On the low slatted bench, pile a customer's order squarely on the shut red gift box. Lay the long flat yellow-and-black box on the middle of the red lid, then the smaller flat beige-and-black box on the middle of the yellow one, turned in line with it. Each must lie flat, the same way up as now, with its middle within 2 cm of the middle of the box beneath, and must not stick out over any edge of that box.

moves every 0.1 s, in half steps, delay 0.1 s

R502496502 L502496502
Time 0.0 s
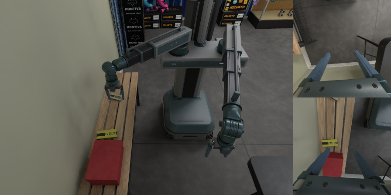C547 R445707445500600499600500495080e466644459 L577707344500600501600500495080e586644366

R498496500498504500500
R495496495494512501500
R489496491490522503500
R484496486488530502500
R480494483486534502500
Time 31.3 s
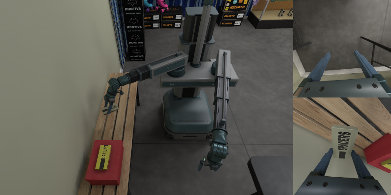C547 R419750453464591482545500411059e464692477 L578755344500600501600500495080e587692366

R507496384500462500500
R506496386500462500500
R506496386500460500500
R508496386498460498500
R509496384498460498500
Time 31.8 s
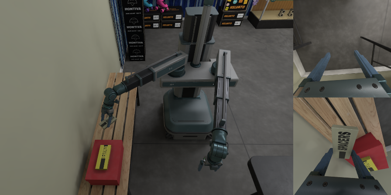C547 R420750423472592471573501432059e459692457 L578755344500600501600500495080e587692366

R508494386498462500500
R508494388500462500500
R508494388500462500500
R506494386500462500500
R508494386500462500500
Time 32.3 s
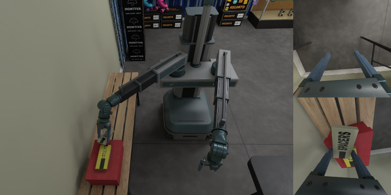C547 R422750393484592463592500461059e451692434 L578755344500600501600500495080e587692366

R508494390500462500500
R508494406500466500500
R506494422498472500500 L500496502
R505494444498480500500
R505494462500486500500
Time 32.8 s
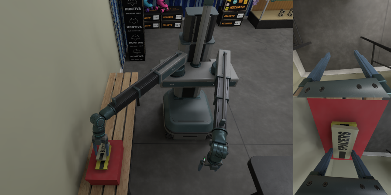C547 R423750368496591460600500490059e444692411 L577755344500600501600500495080e586692366

R503494480
R501494494500498500500
hold
hold
R502498502 L502500500
R502508502e500514500 L502510500e500514500
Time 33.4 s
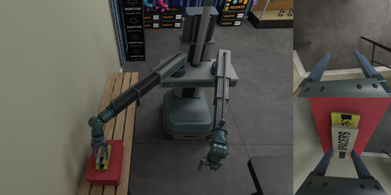C547 R423750364498591460600500495059e442692406 L577755344500600501600500495080e586692366

R502518502e500524500 L502520500e500524500
R500518500e500524500 L502520502e500524500
hold
hold
hold
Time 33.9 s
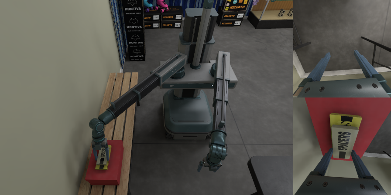C547 R423754364498591460600500495059e442696406 L578759344500600501600500495080e587696367

R502494502
hold
R502496502500500500521
hold
hold
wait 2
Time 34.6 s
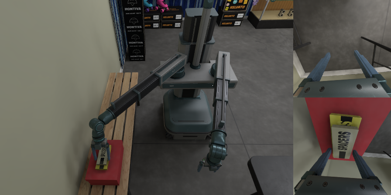C547 R423754364498592460600500495078e442696406 L578759344500600501600500495080e587696367

hold
R502492500496500501500
R502484502488500500500
R501476506480500501500
R500468514474500501500 L500496500
R505466523474500501500
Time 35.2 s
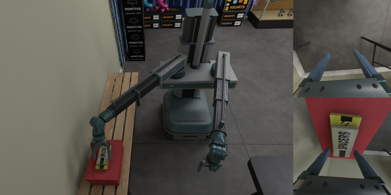C547 R423752364498588453600500495080e443696410 L578759344500600501600500495080e587696366

R513476538484500502500
R527488556494500501500
R539494577
R544496596
R549496603
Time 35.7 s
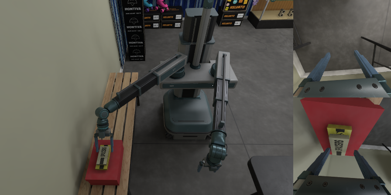C547 R427748374497582443600500495080e449696428 L577759344500600501600500495080e586696366

R549496603
R548496601
R546496597
R542496584
R534498569
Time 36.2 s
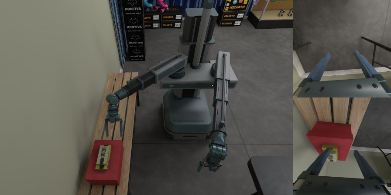C547 R439747400497582442600500495080e462696452 L577759344500600501600500495080e586696366

R522498549
R516498532
R508496517
hold
hold
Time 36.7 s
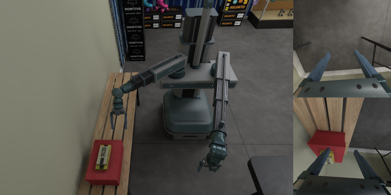C547 R446748413497582443600500495080e469696463 L577759344500600501600500495080e586696366

hold
hold
hold
hold
hold
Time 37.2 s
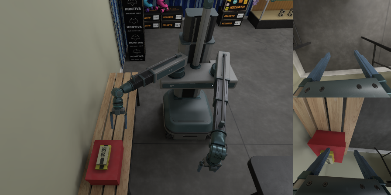C547 R446748414497582443600500495080e468696463 L577759344500600501600500495080e586696366

hold
hold
hold
hold
hold
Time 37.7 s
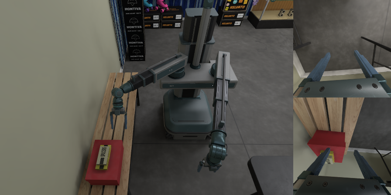C547 R446748414497582443600500495080e468696463 L577759344500600501600500495080e586696366

done
